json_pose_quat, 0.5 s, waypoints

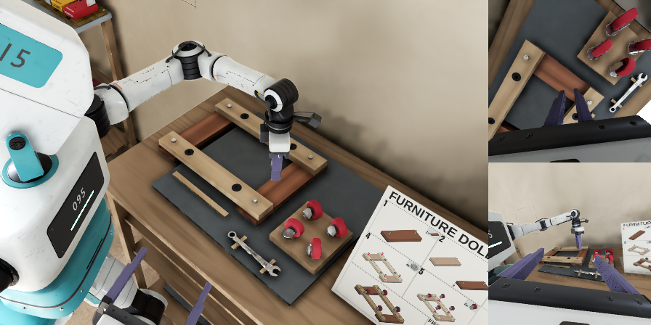R 353 -68 255, 15 99 -7, 94 -16 -29, 128. L 481 361 114, 0 1 -100, 21 -98 -1, 22. Base. Camera 585 -517 1076, -15 67 -73, 98 22 1
{"right": {"position": [0.353, -0.068, 0.255], "rotation": [0.517, -0.619, -0.389, -0.445], "gripper": 0.128}, "left": {"position": [0.481, 0.361, 0.114], "rotation": [0.005, -0.994, -0.108, -0.003], "gripper": 0.022}, "base": [0.000, 0.000, 0.000]}

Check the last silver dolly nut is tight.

{"left": {"position": [0.434, 0.289, 0.107], "rotation": [0.001, -0.944, -0.329, 0.001]}}
